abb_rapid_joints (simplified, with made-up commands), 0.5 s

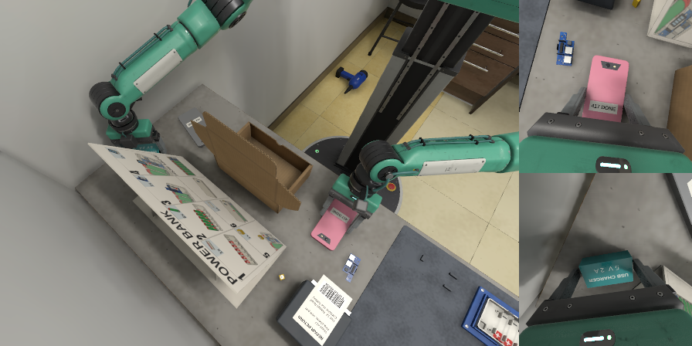R joints 15 39 -3 59 44 -75 -53, 528 -607 20, 8 6 -100, -58 82 0, 102. L joints 4 10 -55 96 -13 -73 52, 419 -11 18, 46 -4 -89, -11 -99 -1, 72. Torso joints 857. Base. Camera 678 -79 697, -36 -25 -90, -52 85 -3
T_ROB_R: MoveAbsJ [14.7,38.7,-3.0,58.8,43.6,-74.8,-53.3], v10, fine, tool0;
T_ROB_R: g_MoveTo 102.0;
T_ROB_L: MoveAbsJ [3.9,9.7,-55.3,96.2,-13.2,-73.1,52.3], v10, fine, tool0;
T_ROB_L: g_MoveTo 71.8;
Set_torso [856.5];
Set_base [0.0,0.0,0.0];

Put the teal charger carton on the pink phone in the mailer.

T_ROB_R: MoveAbsJ [14.8,38.7,-3.0,58.7,43.8,-75.0,-53.4], v10, fine, tool0;
T_ROB_R: g_MoveTo 92.5;
T_ROB_L: g_MoveTo 67.8;
Set_base [0.0,-0.1,0.0];
